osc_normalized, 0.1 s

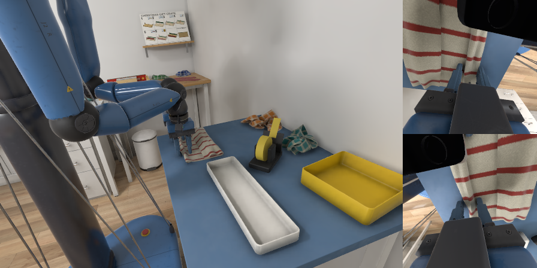R 340 -3 16, 0 0 -100, 100 3 0, 33. L 334 128 13, 0 0 -100, -100 -3 0, 36. Base. Camera 275 -688 397, 18 89 -42, 97 -24 -10

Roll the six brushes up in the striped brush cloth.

[0.009, -0.001, -0.002, 0.000, 0.000, 0.000, 0.52, 0.003, 0.001, 0.005, 0.000, 0.000, 0.000, 0.46, 0.000, 0.000, 0.000]
